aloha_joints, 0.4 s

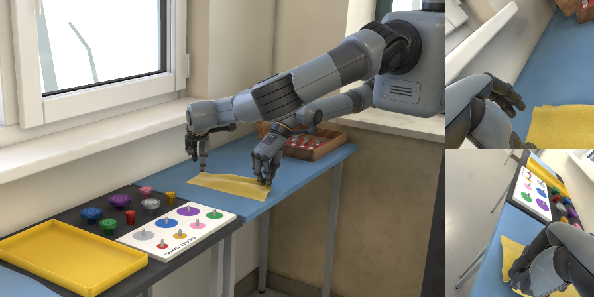R joints 45 14 -76 96 44 -51 2, 388 204 33, 0 1 -100, 9 100 1, 0, tips 15 38 124, 23 46 123, 6 48 125, -14 43 56. L joints 23 70 -45 102 76 -29 -9, 581 286 61, 9 -11 -99, -80 58 -14, 48, tips 17 -14 124, 26 -79 125, 6 -79 125, -13 -40 67. Torso joints 658. Base. Camera -543 1459 618, 63 -71 -30, -74 -67 3
[0.398, 1.220, -0.778, 1.775, 1.334, -0.502, -0.150, 0.50, 0.017, -0.014, 0.124, 0.026, -0.079, 0.125, 0.006, -0.079, 0.125, -0.013, -0.040, 0.067, 0.782, 0.248, -1.333, 1.673, 0.771, -0.895, 0.038, 0.00, 0.015, 0.038, 0.124, 0.023, 0.046, 0.123, 0.006, 0.048, 0.125, -0.014, 0.043, 0.056, 0.658, 0.000, 0.000, 0.000]

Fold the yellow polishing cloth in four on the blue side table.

[0.275, 1.141, -0.699, 1.838, 0.780, -0.608, 0.457, 0.50, 0.016, -0.015, 0.124, 0.027, -0.079, 0.125, 0.006, -0.079, 0.125, -0.013, -0.040, 0.066, 0.783, 0.248, -1.333, 1.672, 0.771, -0.895, 0.038, 0.00, 0.023, 0.079, 0.101, 0.022, 0.027, 0.114, 0.006, 0.029, 0.112, -0.013, 0.042, 0.057, 0.658, 0.000, 0.000, 0.000]
